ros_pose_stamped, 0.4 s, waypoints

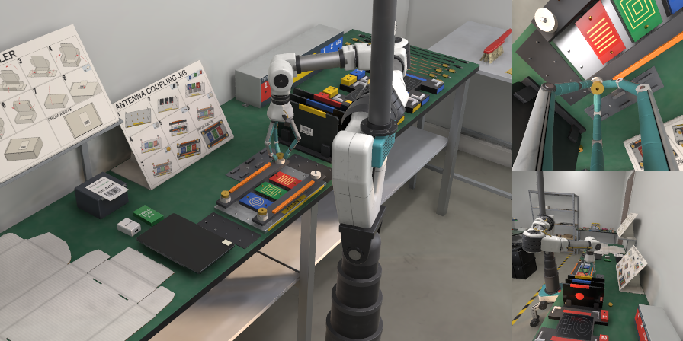R 402 -417 52, 0 0 -100, 99 15 0, 22, tips 0 -18 199, 14 9 199, -15 8 199. Base. Camera -358 1534 1368, 33 -77 -55, -92 -40 0
pose: {position: {x: 0.4017, y: -0.4167, z: 0.0515}, orientation: {x: -0.651, y: -0.759, z: 0.001, w: 0.001}}
gripper: {position: 0.0217}
thumb: {thumb_x: 0.0000, thumb_y: -0.0176, thumb_z: 0.1988}
index: {index_x: 0.0140, index_y: 0.0094, index_z: 0.1986}
middle: {middle_x: -0.0153, middle_y: 0.0079, middle_z: 0.1989}
base: {forward: 0.0000, left: 0.0000, turn_left: 0.000}

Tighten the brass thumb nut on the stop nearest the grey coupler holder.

pose: {position: {x: 0.4013, y: -0.4173, z: 0.0521}, orientation: {x: -0.789, y: -0.615, z: 0.001, w: 0.002}}
gripper: {position: 0.0066}
thumb: {thumb_x: 0.0000, thumb_y: -0.0126, thumb_z: 0.1973}
index: {index_x: 0.0100, index_y: 0.0034, index_z: 0.1966}
middle: {middle_x: -0.0089, middle_y: 0.0049, middle_z: 0.1969}
base: {forward: 0.0000, left: 0.0001, turn_left: 0.000}
